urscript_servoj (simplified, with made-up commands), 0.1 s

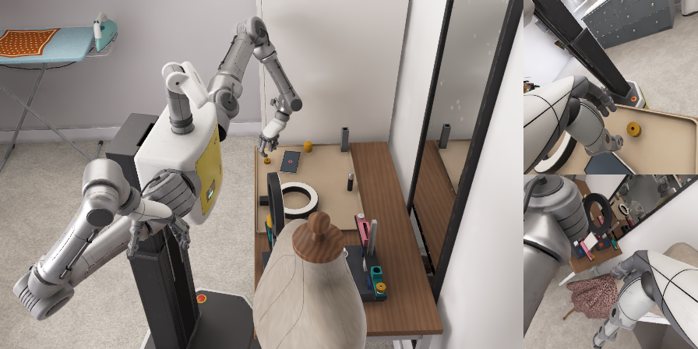R joints 125 147 -66 125 -47 113 158, 129 -425 571, -3 -23 -97, 76 63 -17, 104, tips 9 -10 133, 25 112 135, 7 113 135, -11 113 131. L joints 44 107 -103 111 133 -53 -144, 172 575 80, 0 0 -100, 52 86 0, 43, tips 14 -21 134, 26 -81 135, 7 -81 135, -11 -43 71. Torso joints 795. Base. Camera 588 -1190 1515, -19 73 -65, 98 22 -4
right: servoj([2.1759, 2.5578, -1.1594, 2.1883, -0.8141, 1.9698, 2.7578])
right: rq_move(0)
right: set_thumb([0.009, -0.010, 0.133])
right: set_index([0.025, 0.112, 0.135])
right: set_middle([0.007, 0.113, 0.135])
right: set_ring([-0.011, 0.113, 0.131])
left: servoj([0.7766, 1.8647, -1.7979, 1.9375, 2.3273, -0.9298, -2.5101])
left: rq_move(148)
left: set_thumb([0.014, -0.021, 0.134])
left: set_index([0.026, -0.081, 0.135])
left: set_middle([0.007, -0.081, 0.135])
left: set_ring([-0.011, -0.043, 0.071])
set_torso([0.795])
set_base([0.000, 0.000, 0.0000])

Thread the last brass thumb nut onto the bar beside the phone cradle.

left: servoj([0.7647, 1.8486, -1.8030, 1.9261, 2.3185, -0.9115, -2.5160])
left: set_thumb([0.013, -0.021, 0.134])
left: set_middle([0.007, -0.080, 0.135])
set_base([0.000, 0.000, 0.0004])
